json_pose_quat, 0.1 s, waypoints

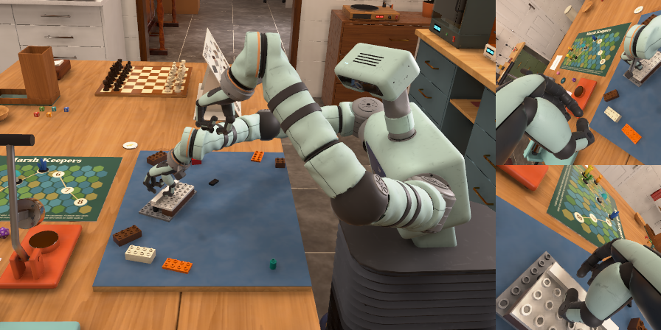R 742 -45 60, 3 0 -100, 92 -39 3, 11, tips 15 23 90, 15 56 92, 5 37 57. L 587 205 368, 0 0 -100, -90 44 0, 0, tips 15 -30 90, 15 -48 92, 5 -37 62. Base. Camera 566 1036 775, -5 -87 -50, -100 4 3
{"right": {"position": [0.742, -0.045, 0.060], "rotation": [0.009, 0.832, 0.554, 0.009], "gripper": 0.011, "thumb": [0.015, 0.023, 0.090], "index": [0.015, 0.056, 0.092], "middle": [0.005, 0.037, 0.057]}, "left": {"position": [0.587, 0.205, 0.368], "rotation": [0.001, 0.530, -0.848, 0.000], "gripper": 0.000, "thumb": [0.015, -0.030, 0.090], "index": [0.015, -0.048, 0.092], "middle": [0.005, -0.037, 0.062]}, "base": [0.000, 0.000, 0.000]}

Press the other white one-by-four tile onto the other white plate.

{"right": {"position": [0.742, -0.045, 0.059], "rotation": [0.006, 0.832, 0.554, -0.001], "gripper": 0.004, "thumb": [0.015, 0.028, 0.090], "index": [0.015, 0.050, 0.092], "middle": [0.005, 0.037, 0.063]}, "left": {"position": [0.587, 0.204, 0.368], "rotation": [0.005, 0.530, -0.848, -0.002], "gripper": 0.001, "index": [0.015, -0.048, 0.091], "middle": [0.005, -0.037, 0.061]}}
